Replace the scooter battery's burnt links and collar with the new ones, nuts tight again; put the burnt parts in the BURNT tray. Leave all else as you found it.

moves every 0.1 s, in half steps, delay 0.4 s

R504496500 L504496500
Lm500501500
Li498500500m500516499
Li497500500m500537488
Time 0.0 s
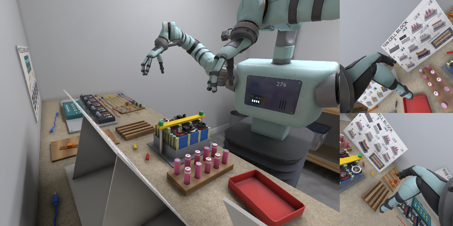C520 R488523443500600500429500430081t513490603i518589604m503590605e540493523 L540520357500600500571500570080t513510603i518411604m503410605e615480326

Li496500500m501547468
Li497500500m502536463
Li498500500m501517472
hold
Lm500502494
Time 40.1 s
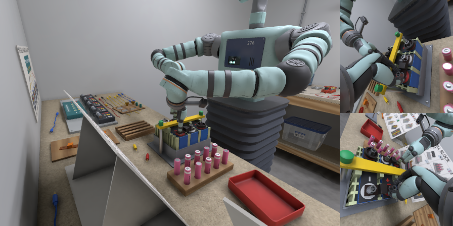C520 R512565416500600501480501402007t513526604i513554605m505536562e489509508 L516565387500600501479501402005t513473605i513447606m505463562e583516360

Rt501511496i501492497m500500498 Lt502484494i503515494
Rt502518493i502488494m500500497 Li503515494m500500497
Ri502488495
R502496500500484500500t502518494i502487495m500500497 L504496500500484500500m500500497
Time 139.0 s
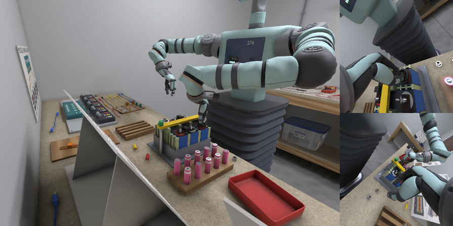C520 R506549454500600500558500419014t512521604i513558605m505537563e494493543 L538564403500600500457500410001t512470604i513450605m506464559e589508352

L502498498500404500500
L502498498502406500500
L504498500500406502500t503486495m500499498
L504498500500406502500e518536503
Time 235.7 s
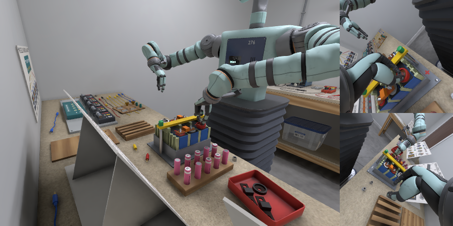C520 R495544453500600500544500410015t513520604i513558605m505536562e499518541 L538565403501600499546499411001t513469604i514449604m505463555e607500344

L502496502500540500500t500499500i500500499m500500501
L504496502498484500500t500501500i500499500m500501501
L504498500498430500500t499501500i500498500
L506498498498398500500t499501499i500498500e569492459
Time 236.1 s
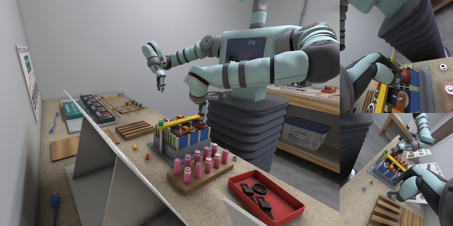C520 R495544453500600500544500410015t513520604i513558605m505536562e499518541 L538565403500600500466500406001t513469604i513449604m505463553e593505352

L506498498500388500500i500499500
L504498498500392502500
L502498500500400502500i500501500
L504498502500404500500
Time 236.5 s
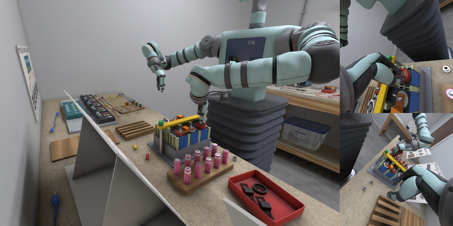C520 R495544454500600500544500410015t513520604i513558605m505536562e499518541 L537565403500600499491499400004t513472604i513447604m505463554e594505351

L504498504502408500500e530528495
L502496502500408502500t500502501i500497501m500500505
L502496500498400502500t500498501i500501501m500500508
L502496500500394502500t500502501
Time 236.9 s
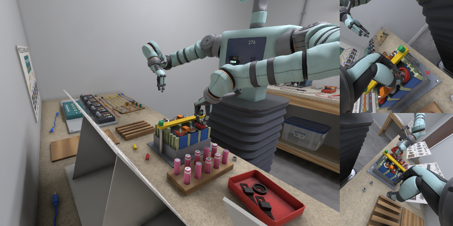C520 R495544453500600500544500410015t513520604i513558605m505536562e499518541 L538565403501600499566498424005t513472604i513446604m505464554e607499344

L500496500500422504500i500504500
L500496500498466502500i500505500
L502498500498492500500i500505500
Lt500495499i500503499
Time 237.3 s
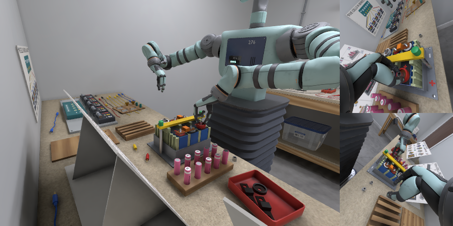C520 R495544453500600500544500410015t513520604i513558605m505536562e499518541 L538565403502600500599499488005t513473604i513446605m505464560e610507344

Lt501488497i501508497m500500498
Lt502483494i503513494m500500497
Li503514494
L504498500t501485495i502515494m500500497
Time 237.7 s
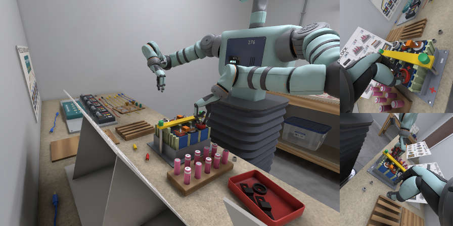C520 R495544454500600500544500410015t513520604i513558605m505536562e499518541 L538565403500600500599500514005t513475605i513450606m505464562e607513347

Lm500500497
Li502515494
Lm500500497
hold
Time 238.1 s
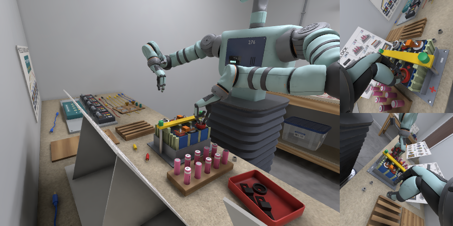C520 R495544453500600500544500410015t513520604i513558605m505536562e499518541 L538565403500600500599500513001t513471604i514450605m505464559e607513347

Le506518504
Lm500500498e521558515
Le533590529
Le536600545
Lm500499499e532602557
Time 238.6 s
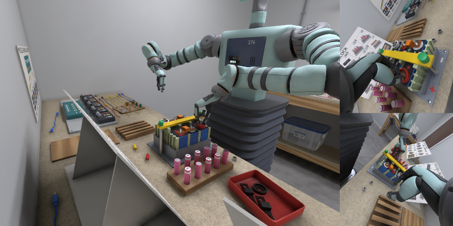C520 R495544454500600500544500410015t513520604i513558605m505536562e499518541 L538565403500600500599500513001t513470604i513450605m506463556e607513347

L502498502e529600571
Le525596583
Le519588595
Le514582608
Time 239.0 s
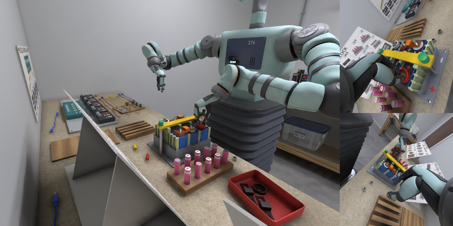C520 R495544453500600500544500410015t513520604i513558605m505536562e499518541 L538565403500600500599499513001t513471604i513450605m506463554e613530353

L504498500e507556586
Le501522540
Lt502486495i503514495m500500499
hold
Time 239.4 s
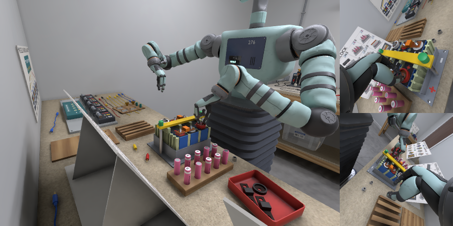C520 R495544453500600500544500410015t513520604i513558605m505536562e499518541 L538565403500600501599500513001t512471604i513450605m506462553e619551371

hold
L502496502500548500500i501515494
L502496504500596500500e507458426
L502496500500612500500e496454434
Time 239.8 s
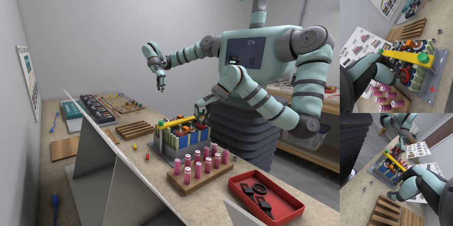C520 R495544454500600500544500410015t513520604i513558605m505536562e499518541 L538565403500600500599500513001t513470604i514450605m506462553e620558382

L500496500502614500500
L500496500502612500500e459456461
L502496502502612500500
L502496502502612500500e429454483
